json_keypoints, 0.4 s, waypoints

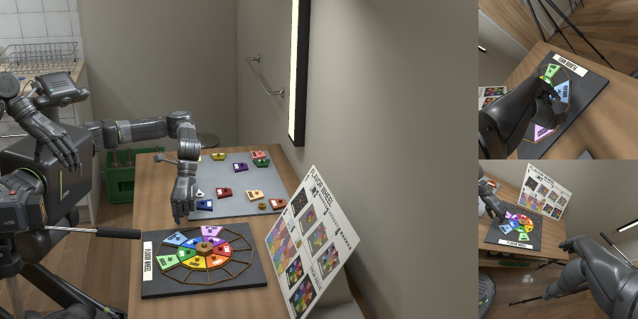R 266 -275 394, -1 1 -100, 100 0 -1, 96, tips 15 -12 123, 21 106 124, 4 106 125, -13 107 122, -28 104 102. L 466 36 71, 0 0 -100, -13 99 0, 16, tips 15 -25 125, 15 -69 125, 6 -43 72, -10 -41 64, -22 -39 58. Base. Camera 1082 -1361 997, -26 87 -43, 96 28 -1
{"right": {"points": [267.1, -275.5, 514.2, 208.3, -274.7, 394.6, 324.3, -274.5, 393.8], "thumb": [15.0, -12.0, 123.1], "index": [21.1, 105.7, 124.2], "middle": [4.0, 106.3, 125.3], "ring": [-12.5, 106.7, 121.6], "little": [-28.2, 104.4, 102.2]}, "left": {"points": [465.6, 36.6, 191.2, 463.6, 54.2, 71.2, 468.2, 18.7, 71.3], "thumb": [15.1, -25.3, 124.6], "index": [15.4, -68.9, 125.0], "middle": [6.1, -43.5, 72.0], "ring": [-9.8, -40.6, 64.4], "little": [-21.5, -39.3, 57.7]}, "base": [0.0, 0.0, 0.000]}

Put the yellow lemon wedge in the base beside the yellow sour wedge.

{"right": {"points": [267.0, -274.7, 513.9, 208.1, -274.0, 394.4, 324.1, -273.8, 393.5], "thumb": [14.9, -12.0, 123.1]}, "left": {"points": [425.6, 179.6, 189.8, 424.9, 197.9, 69.8, 425.6, 161.7, 69.8], "thumb": [15.2, -25.2, 124.8], "index": [15.7, -68.4, 125.8], "middle": [6.1, -43.5, 74.1], "ring": [-9.9, -40.0, 65.8], "little": [-21.4, -39.3, 58.9]}, "base": [-0.1, 0.0, 0.000]}
